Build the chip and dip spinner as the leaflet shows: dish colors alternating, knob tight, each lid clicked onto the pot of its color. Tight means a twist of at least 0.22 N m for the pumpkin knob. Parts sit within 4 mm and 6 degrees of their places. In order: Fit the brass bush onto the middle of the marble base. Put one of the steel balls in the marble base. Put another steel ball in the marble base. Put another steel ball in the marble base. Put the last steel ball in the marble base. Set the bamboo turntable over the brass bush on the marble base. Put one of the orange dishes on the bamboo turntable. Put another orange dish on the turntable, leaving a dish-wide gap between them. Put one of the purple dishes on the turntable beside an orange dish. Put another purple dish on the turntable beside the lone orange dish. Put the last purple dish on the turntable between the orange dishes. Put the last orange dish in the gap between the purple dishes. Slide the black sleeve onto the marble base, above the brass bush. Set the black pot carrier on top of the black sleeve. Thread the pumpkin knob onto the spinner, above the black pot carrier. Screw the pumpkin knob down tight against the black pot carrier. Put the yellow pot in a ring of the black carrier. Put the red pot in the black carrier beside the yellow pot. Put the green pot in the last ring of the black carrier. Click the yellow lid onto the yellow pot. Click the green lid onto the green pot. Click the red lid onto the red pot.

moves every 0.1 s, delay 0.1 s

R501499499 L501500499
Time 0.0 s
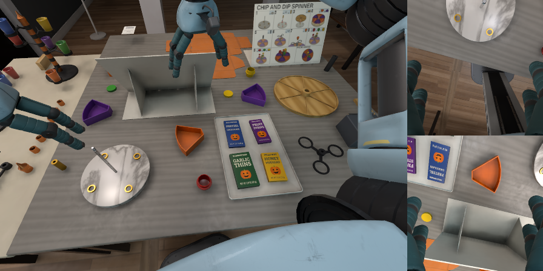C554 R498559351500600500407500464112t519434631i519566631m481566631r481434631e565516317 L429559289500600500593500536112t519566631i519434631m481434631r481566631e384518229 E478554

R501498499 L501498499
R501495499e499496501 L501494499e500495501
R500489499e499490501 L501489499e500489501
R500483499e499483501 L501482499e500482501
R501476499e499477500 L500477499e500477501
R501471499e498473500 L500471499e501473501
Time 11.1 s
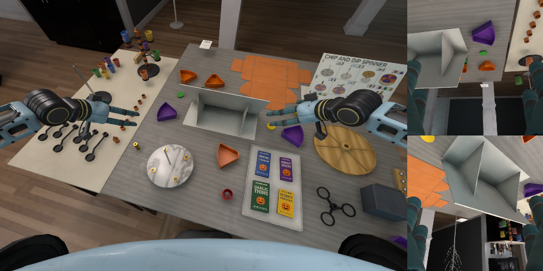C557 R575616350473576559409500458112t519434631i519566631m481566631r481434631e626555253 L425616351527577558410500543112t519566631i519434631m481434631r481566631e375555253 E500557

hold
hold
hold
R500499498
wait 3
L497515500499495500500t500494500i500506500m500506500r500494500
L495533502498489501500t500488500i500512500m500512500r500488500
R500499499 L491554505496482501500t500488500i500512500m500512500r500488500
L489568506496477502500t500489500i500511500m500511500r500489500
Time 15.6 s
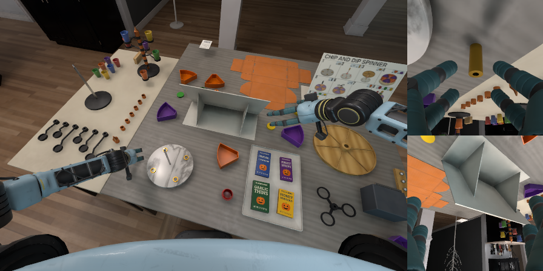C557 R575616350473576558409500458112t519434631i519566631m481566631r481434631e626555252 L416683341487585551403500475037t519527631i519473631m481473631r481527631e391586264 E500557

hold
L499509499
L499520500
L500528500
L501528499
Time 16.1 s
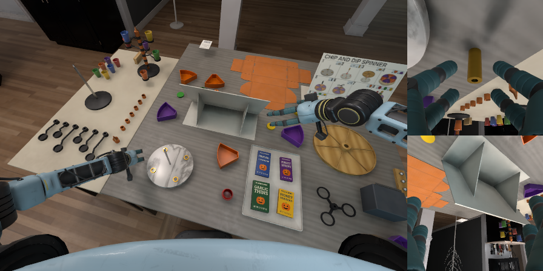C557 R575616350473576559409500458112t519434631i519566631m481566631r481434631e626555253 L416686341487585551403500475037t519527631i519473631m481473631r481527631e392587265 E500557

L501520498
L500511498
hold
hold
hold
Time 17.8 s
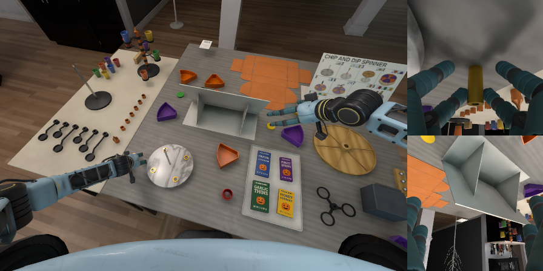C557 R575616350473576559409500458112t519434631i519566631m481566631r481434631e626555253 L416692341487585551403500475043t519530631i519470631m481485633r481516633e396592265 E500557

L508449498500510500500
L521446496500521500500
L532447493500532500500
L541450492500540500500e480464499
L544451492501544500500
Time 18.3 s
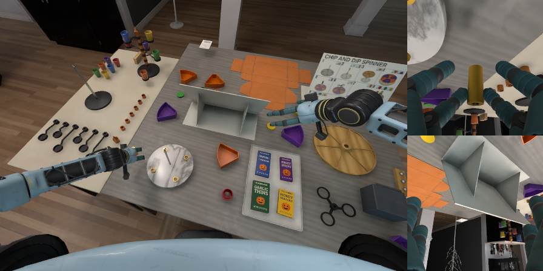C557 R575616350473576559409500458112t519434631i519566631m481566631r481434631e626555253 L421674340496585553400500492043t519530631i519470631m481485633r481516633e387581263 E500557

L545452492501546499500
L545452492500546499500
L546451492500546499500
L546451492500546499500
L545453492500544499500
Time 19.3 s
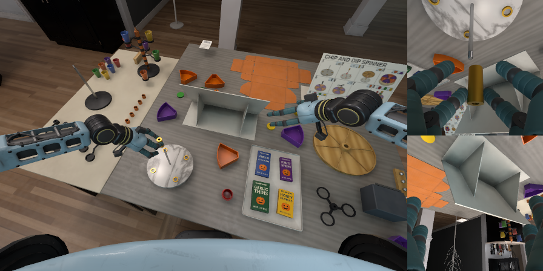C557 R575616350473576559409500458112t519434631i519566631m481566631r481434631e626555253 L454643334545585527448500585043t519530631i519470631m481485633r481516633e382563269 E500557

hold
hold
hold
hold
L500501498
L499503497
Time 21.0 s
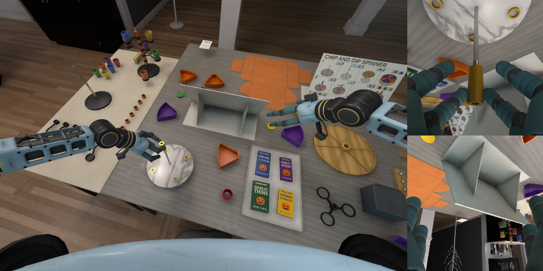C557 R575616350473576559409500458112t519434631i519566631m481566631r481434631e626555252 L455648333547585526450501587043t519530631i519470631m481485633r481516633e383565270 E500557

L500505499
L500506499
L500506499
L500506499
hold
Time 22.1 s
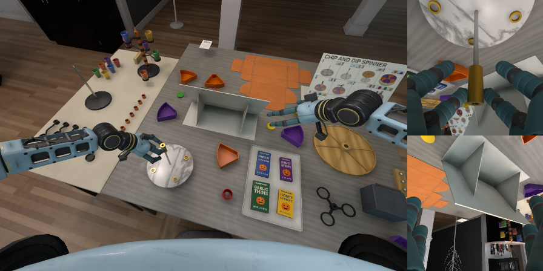C557 R575616350473576559409500458112t519434631i519566631m481566631r481434631e626555253 L455653333547584526451501587043t519530631i519470631m481485633r481516633e384567270 E500557

L500540499
L500542499
L499542499e516519511
L499542498
L499542498500500501500
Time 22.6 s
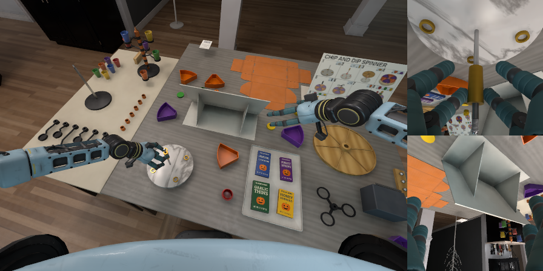C557 R575616350473576559409500458112t519434631i519566631m481566631r481434631e626555252 L455669333547584525451501587043t519530631i519470631m481485633r481516633e389574273 E500557

L499542499
L500539499
L500532499
L499523498
L499513499
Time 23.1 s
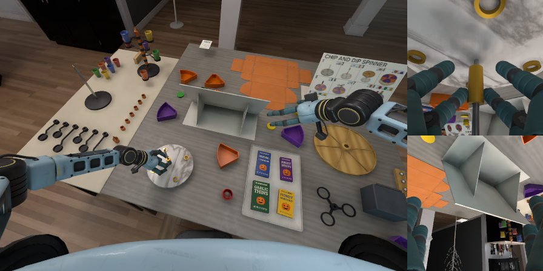C557 R575616350473576559409500458112t519434631i519566631m481566631r481434631e626555252 L455685333547585525451501587043t519530631i519470631m481485633r481516633e396583276 E500557

L499506499
L500502499
hold
hold
Rt500512500i500488500m500488500r500512500 Lm500507498r500493498
Lm500499500r500499500
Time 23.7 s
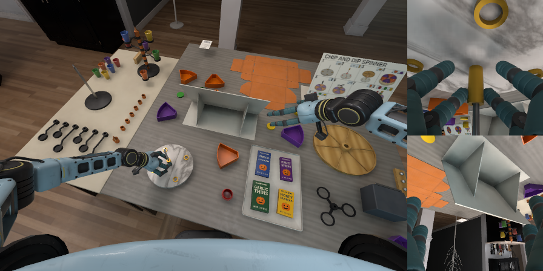C557 R575616350473576559409500458112t519434631i519566631m481566631r481434631e626555252 L455687333546585525451501587043t519530631i519470631m481485633r481516633e398586276 E500557

Rt500511500i500489500m500489500r500511500 Lt500502500i500498500m500498500r500502500
Rt500510499i500490499m500490499r500510499 Lt500505500i500495500m500496500r500504500
Rt500511500i500489500m500489500r500511500 Lt500507500i500493500m500488498r500512498
Rt500511500i500489500m500489500r500511500 Lt500502500i500497500m500482498r500517498
Rt500512500i500488500m500488500r500512500 Lt500498500i500502500m500486498r500512498
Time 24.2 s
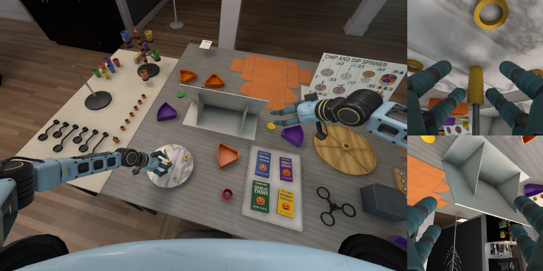C557 R575616350473576559409500458079t519453631i519548631m481548631r481452631e626555252 L455687333546585525451501587053t519535631i519466631m481478633r481523633e398586275 E500557

Rt500512500i500489500m500489500r500511500 Lt500496500m500493499r500506499
Rt500512500i500489500m500489500r500511500
Rt500512500i500488500m500488500r500512500 Lr500499500
Rt500512500i500488500m500488500r500512500
Rt500512500i500488500m500488500r500512500 Lm500501500
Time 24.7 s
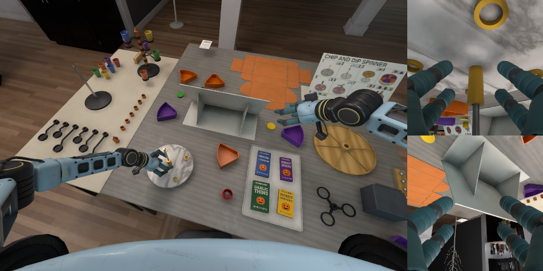C557 R575616350473576559409500458046t519471631i519533631m481533631r481467631e626555252 L455687333546585525451501587047t519531631i519468631m481468631r481532631e398586275 E500557

Rt500505500i500488500m500488500r500512500
Rt500505500i500494500m500494500r500506500
Ri500494500m500494500r500506500
Rt500508498i500491497m500491497r500509497
R499499499497504499500t500501499i500498499m500498499r500502499 L494497496
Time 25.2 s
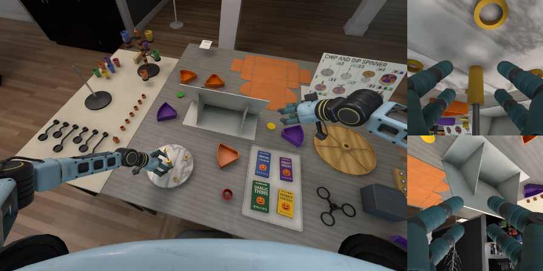C557 R575616350473576559409500458023t519481631i519520631m481520631r481480631e626555252 L455687333546585525451501587047t519531631i519468631m481469631r481531632e398586275 E500557

R498499500491511497500t500499500 L485493490
R497498501485521495500t500497501i500502501m500502501r500498501 L479480487
R497498502479529494500t500499501 L480462488500501500500
R497498503474535494500 L484443490500502500500e468460488
R498498504471539496500 L489429492499503501500
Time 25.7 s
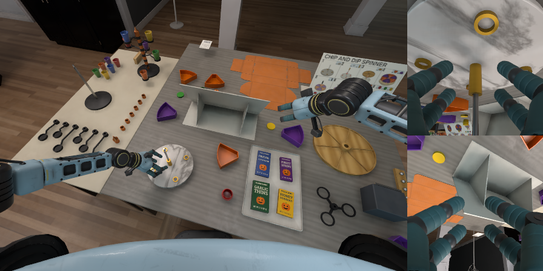C557 R575616351488586549402499479021t519481631i519518631m481518631r481482631e624556258 L449680330546585526451501587046t519531631i519469631m481469631r481531632e392581273 E500557

R499498504469540499500 L492421492499504501500
R499498503469541502500 L494418493498505502500
R499497503469540506500 L494417493498505502500
R499497503470540509500 L494416492498505502500
R500498503472540513500 L494416492498505502500
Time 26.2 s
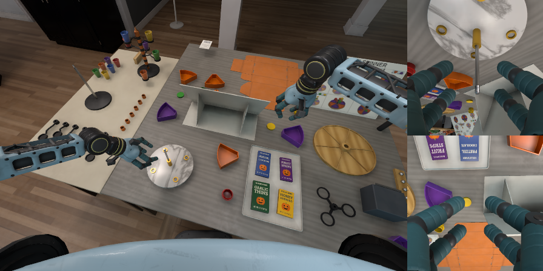C557 R576616351503599511406499533021t519482631i519518631m481518631r481482631e614560277 L446650327545586523455500589046t519531631i519469631m481469631r481531632e380564264 E500557

R501499503474540516500 L494416493498506502500
R501500502476540519500 L494416493498506502500
R502500502478540521500 L494416493498506502500
R503501501481540523500 L492417490498507503500
R503501501484540525500 L487420487498510504500
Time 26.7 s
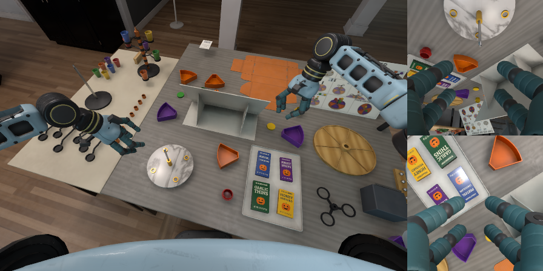C557 R575616352475595481438500578021t519482631i519518631m481518631r481482631e604562287 L443617325543588518461500592046t519531631i519469631m481469631r481531632e375554255 E500557

R503501500487540527500 L477435479497517508500
R503501500490540529500 L464458468496525513500
R503501499494539530500e523516471 L458479463496529515500
R503501499497540531500 L459492465496527515500
R503501498500539530500 L470496474497521511500
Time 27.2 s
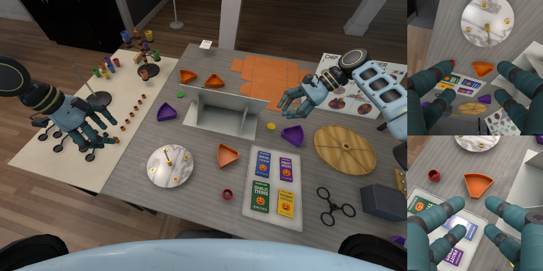C557 R575616353434574492488500599021t519482631i519518631m481518631r481482631e606567283 L431597315534594505486499599046t519531631i519469631m481469631r481531632e373548247 E500557

R503501498503539530500 L482498484498513507500
R503501498505535527500
R502501498506529522500
R501500498505521515500
hold
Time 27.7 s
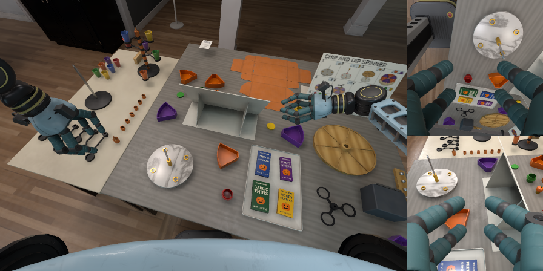C557 R575616354417546531535500594021t519482631i519518631m481518631r481482631e617573264 L425596310526596499501501600046t519531631i519469631m481469631r481531632e373547244 E500557

R499499498502506504500
hold
hold
hold
hold
B502495495
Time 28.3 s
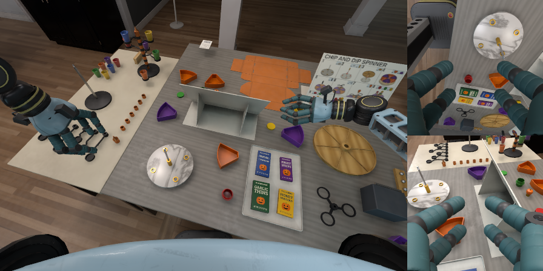C557 R575616354417540539542500591021t519482631i519518631m481518631r481482631e619573259 L425596310526596499501501600046t519531631i519469631m481469631r481531632e373547244 E500557

B506486486
B511476474
L507499501500500501500 B514466464
B517457455
B520449447
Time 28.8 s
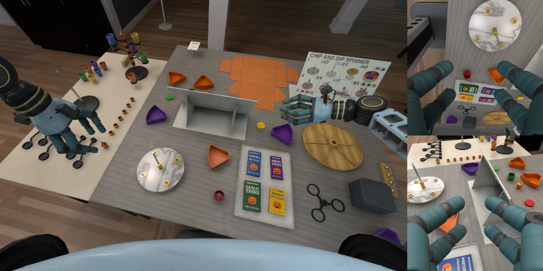C557 R577615355417541539542500591021t519482631i519518631m481518631r481482631e622573260 L426596311527596499501501600046t519531631i519469631m481469631r481531632e375548246 E500557

B523443440
L500499497 B524438435
B525435432
B525433430
R502500498 B525433430
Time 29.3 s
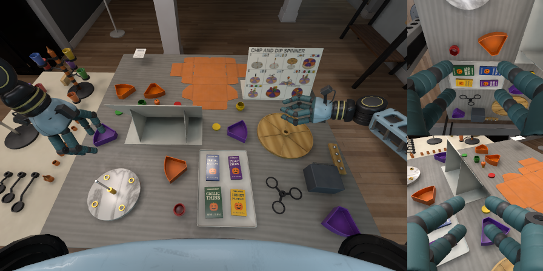C557 R576616354417541539542500591021t519482631i519518631m481518631r481482631e620573259 L425596310526596499501501600046t519531631i519469631m481469631r481531632e373547244 E500557

B524436432
B523440436
B522445442
B520452450
B516460458
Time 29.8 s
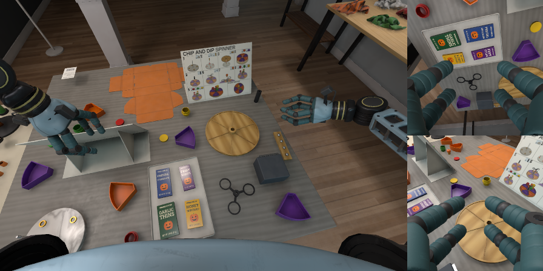C557 R575616354417540539542500591021t519482631i519518631m481518631r481482631e618573258 L425596310526597499501501600046t519531631i519469631m481469631r481531632e372547243 E500557

B513469467
B509479478
B505490489
hold
hold
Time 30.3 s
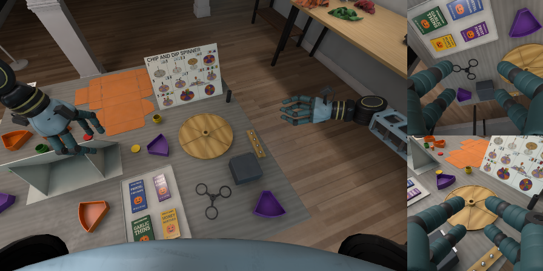C557 R574616354417540539542500591021t519482631i519518631m481518631r481482631e618573258 L424596310526597499501501600046t519531631i519469631m481469631r481531632e371547243 E500557

hold
hold
hold
hold
hold
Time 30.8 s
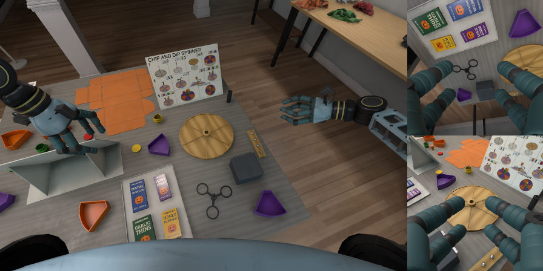C557 R576616354417540539542500591021t519482631i519518631m481518631r481482631e620573259 L425596310526597499501501600046t519531631i519469631m481469631r481531632e373548244 E500557

hold
hold
hold
hold
hold
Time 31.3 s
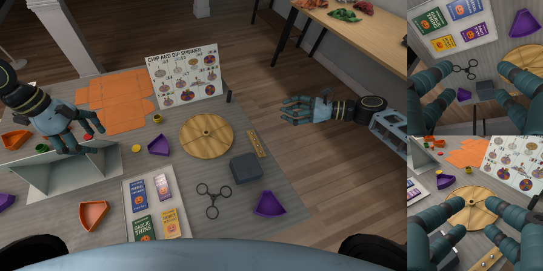C557 R576616354417540539542500591021t519482631i519518631m481518631r481482631e620573259 L425596310526597499501501600046t519531631i519469631m481469631r481531632e373548244 E500557

R500500499 L500500499
R500504499e499505501 L500504499e500505501
R500510498e499511501 L500510498e500511501
R500518498e499520501 L500519498e500519501
R500526499e499526501 L500526499e500525501
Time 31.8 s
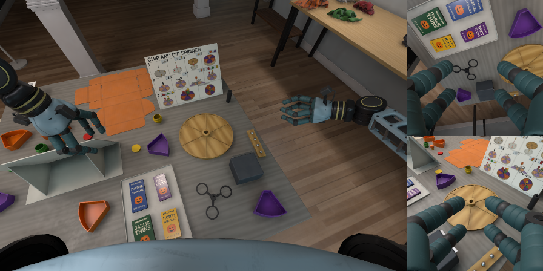C557 R575616354417540539542500591021t519482631i519518631m481518631r481482631e619573259 L425596310526597499501501600046t519531631i519469631m481469631r481531632e373548244 E500557

R500533499e498531502 L500533499e500529501
R499534499e498532502 L500534499e500530501
R499532499e499531501 L500532499e500530501
R500529499e499530501 L499529499e500529501
R500528499e499529501 L499528499e500529501
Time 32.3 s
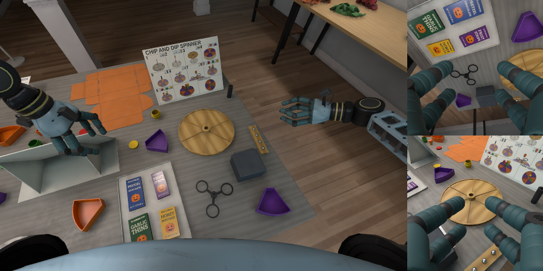C557 R575618354417540539542500591021t519482631i519518631m481518631r481482631e619574259 L425598310526597499501501600046t519531631i519469631m481469631r481531632e373548244 E500557

R500527499e499529501 L500528499e500529501
R500527499e500529501 L500528499e500529501
R500528499e500530501 L500528499e500529501
R500528499e500530501 L500528499e500529501
R500528499e500529500 L500527498e500529501
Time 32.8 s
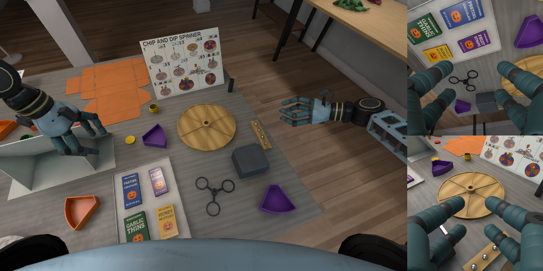C557 R575618354417540539542500591021t519482631i519518631m481518631r481482631e619574259 L425598310526597499501501600046t519531631i519469631m481469631r481531632e373548244 E500557

R500527498e500529500 L500528498e500529501
R500526498e500528500 L500526499e500529501
R500522499e501527500 L500523499e500528501
R500516499e501520500 L500516499e500522502
hold
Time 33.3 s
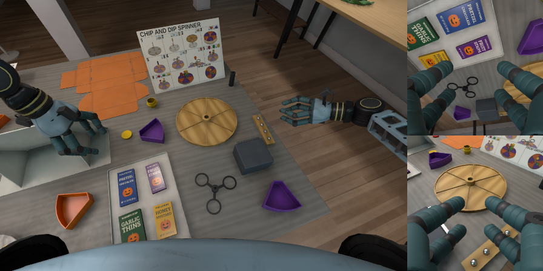C557 R576617354417540539542500591021t519482631i519518631m481518631r481482631e619574259 L425597310526597499501501600046t519531631i519469631m481469631r481531632e373548244 E500557

hold
hold
hold
R499513498500504500500
R499526498500508500500
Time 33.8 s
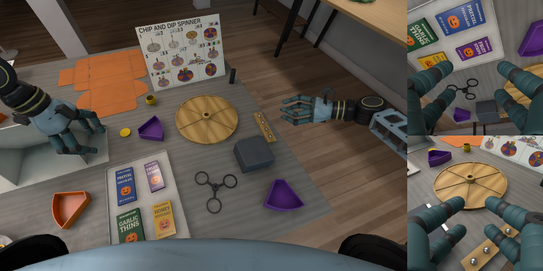C557 R576616354417540539542500591021t519482631i519518631m481518631r481482631e619573259 L425596310526597499501501600046t519531631i519469631m481469631r481531632e373548244 E500557

R498543497500512500500
R499554497500516499500
R498560497500517499500e488532486
R499560497500516499500e484536487
R499552497500511499500e482534492
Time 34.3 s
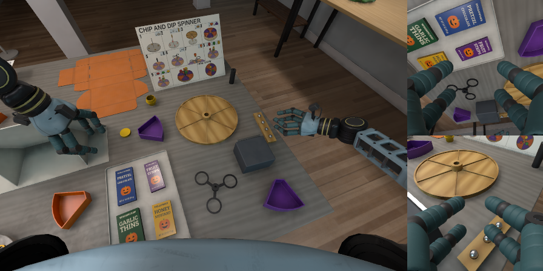C557 R575634354425541552557500582021t519482631i519518631m481518631r481482631e618579256 L425596310526597499501501600046t519531631i519469631m481469631r481531632e373547244 E500557

R500540497e484525497
R500525498e489515501
Re494507501
R500504499500501500500
hold
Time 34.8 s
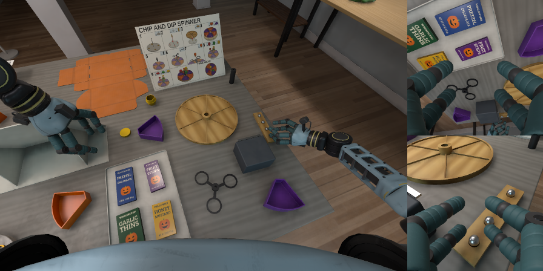C557 R575647354429541558563500577021t519482631i519518631m481518631r481482631e612588254 L425596310526597499501501600046t519531631i519469631m481469631r481531632e373547244 E500557

hold
hold
R499501499
R499503498
R498505498
R498506498
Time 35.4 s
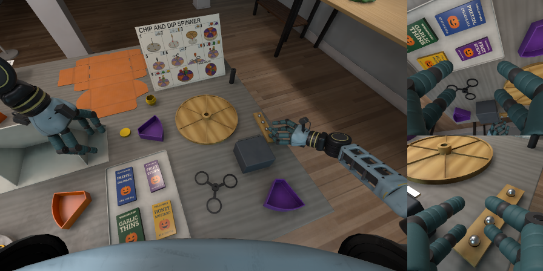C557 R575647354430541558564500577021t519482631i519518631m481518631r481482631e612589254 L425596310526597499501501600046t519531631i519469631m481469631r481531632e373548244 E500557

R499507499
R500507499
R500507499
R500506499
R500506499
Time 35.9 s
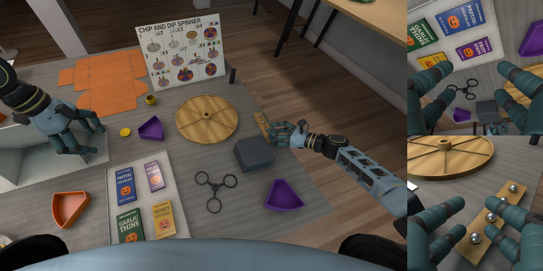C557 R575650354430541558564500577021t519482631i519518631m481518631r481482631e610591254 L425596310526597499501501600046t519531631i519469631m481469631r481531632e373548244 E500557

R500506499
R500507499
R500507499
R500507499
hold
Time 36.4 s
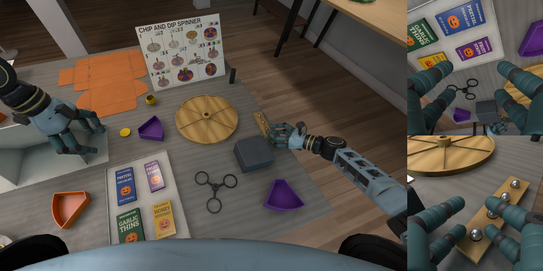C557 R575653354430541558564500577021t519482631i519518631m481518631r481482631e609592255 L425596310526597499501501600046t519531631i519469631m481469631r481531632e373548244 E500557

R500499499
hold
hold
hold
Rm500501500
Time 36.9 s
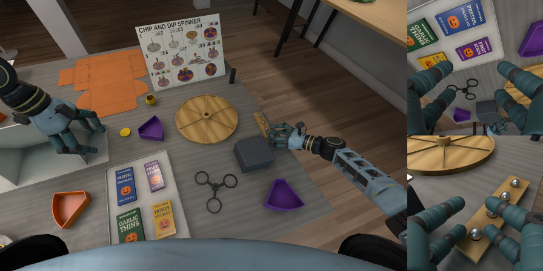C557 R575653354430541558564500577021t519482631i519518631m481518631r481482631e609592255 L425596310526597499501501600046t519531631i519469631m481469631r481531632e373548245 E500557

hold
hold
hold
hold
hold
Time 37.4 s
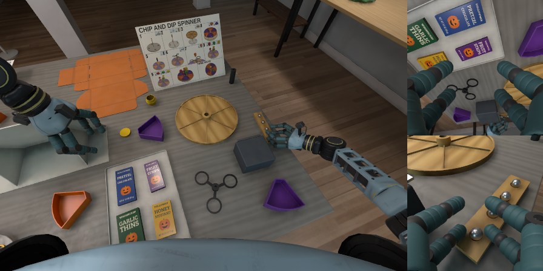C557 R575653354430541558564500577021t519482631i519518631m481518631r481482631e609592255 L425596310526597499501501600046t519531631i519469631m481469631r481531632e373547244 E500557

hold
hold
hold
hold
Rt500505500i500495500m500496500r500505500 Lt500493500i500507500m500508500r500492500
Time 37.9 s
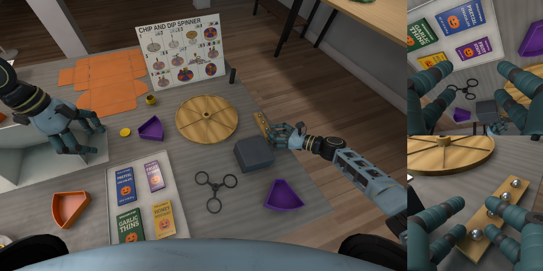C557 R575653354430541558564500577021t519482631i519518631m481519631r481482631e609592255 L425596310526597499501501600046t519531631i519469631m481469631r481531632e373548244 E500557

Lt500488500i500512500m500512500r500487500
Rt500506500i500495500m500496500r500505500 Lt500488500i500512500
Rt500506500i500495500m500496500r500505500 Lt500490497i500515496m500515495r500485495
Rt500506500i500495500m500496500r500505500 Lt500497500i500504500m500504500r500497500
Rt500506500i500495500m500501500r500501500 Lt500490496i500515494m500516494r500484494
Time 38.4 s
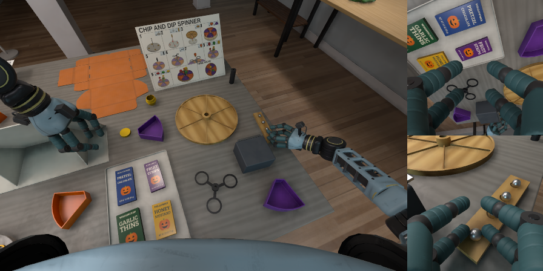C557 R575653354430541558564500577009t519488631i519513631m481515631r481486631e609592255 L425596310526597499501501600022t519519631i519481631m481481631r481519631e373548244 E500557

Rt500506500i500495500m500501500r500500499 Lt500501502i500498502m500497502r500503502
Ri500495500 Lt500502501
Rt500501500i500497500m500499500r500502500 Li500493503
Rt500503498i500495498m500493498r500507498
Rm500494498 Lr500502500
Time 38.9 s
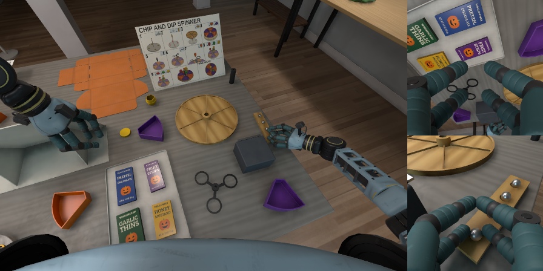C557 R575653354430541558564500577000t519494632i519508632m481516631r481486631e609592255 L425596310526597499501501600018t519518631i519484631m481483631r481517631e373548244 E500557

Rt500505497i500494496m500492497r500509497
R500497499t500503499i500496498m500495498r500506498 L500501501500501502500
R500485499 L499507510500503509500
R500469499t500502499r500505498 L497515521501506518500
R500449500i500496498 L495525534502510528500
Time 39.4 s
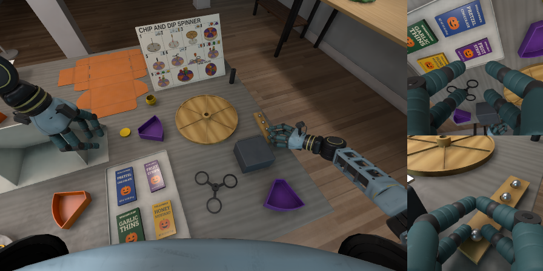C557 R574652354430541558564500577000t519495631i519508631m481515631r481488631e609592255 L425597311524597499502501600020t519518631i519482631m481482631r481518631e373548246 E500557

R500435499 L494531543504513535500
R500424499 L494536549506514540500
R500418499t500502499i500497498e528450491 L493538552508515542500
R500415498e525447492 L493539553510515543500
R499414498 L492540553512516543500
